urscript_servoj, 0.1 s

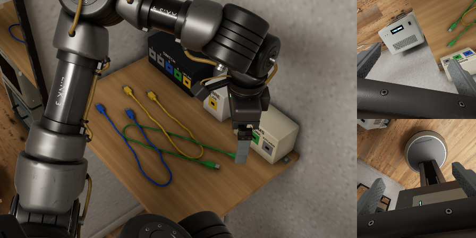R joints 154 -3 -98 101 -57 60 -152, 312 51 364, 0 0 -100, 0 -100 0, 110. L joints -13 139 24 107 -75 46 130, 412 444 312, 0 0 -100, 0 100 0, 110. Torso joints 726. Camera 275 -159 1002, 2 68 -73, 100 -2 2
servoj([2.6960, -0.0461, -1.7083, 1.7690, -0.9902, 1.0441, -2.6442]) # right
rq_move(0) # right
servoj([-0.2259, 2.4320, 0.4129, 1.8759, -1.3161, 0.8041, 2.2734]) # left
rq_move(0) # left
set_torso([0.726])

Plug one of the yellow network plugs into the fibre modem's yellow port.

servoj([-0.2288, 2.4295, 0.4065, 1.8701, -1.3151, 0.8001, 2.2606]) # left
